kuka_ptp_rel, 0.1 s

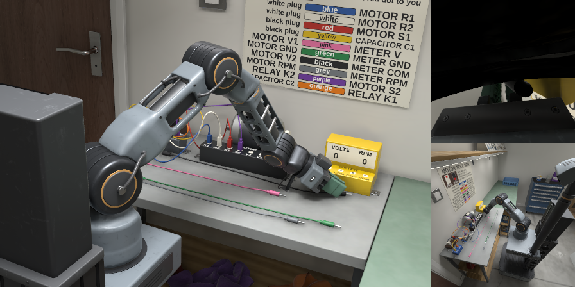R joints 23 50 93 -106 38 -43, 574 -340 823, 33 -78 -53, 92 38 0, 10. Torso joints 433. Base. Camera -679 -585 1492, 82 39 -41, 44 -90 3

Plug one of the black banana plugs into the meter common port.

PTP_REL {A1 0.19, A2 -2.90, A3 0.97, A4 6.59, A5 -0.01, A6 -4.97}
GRIP(0.0)
